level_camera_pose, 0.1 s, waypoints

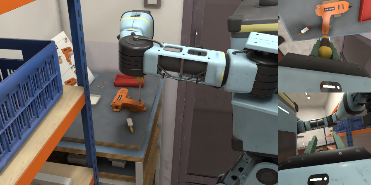R 191 436 990, -42 -48 -77, -87 -3 50, 52. L 4 492 1055, -1 100 0, 52 0 85, 29. Base. Camera 1571, 0 49 87, 100 0 0
R548609498458452423413497550052 L501623514499600500552500585029 B500500500

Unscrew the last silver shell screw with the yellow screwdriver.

R548609498458452423413497549052 L500623514500600500595500531000
